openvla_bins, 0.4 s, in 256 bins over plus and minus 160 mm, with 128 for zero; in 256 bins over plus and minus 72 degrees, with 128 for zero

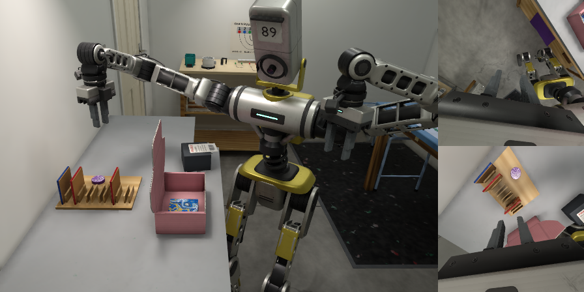R -370 -77 1038, -3 89 45, 43 -39 81, 27. L 287 11 804, -4 89 45, -56 -39 73, 40. Base. Camera 698, 4 -89 -45

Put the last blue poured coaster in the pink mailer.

71 166 141 126 178 153 63 128 128 128 128 128 128 92 128 128 128
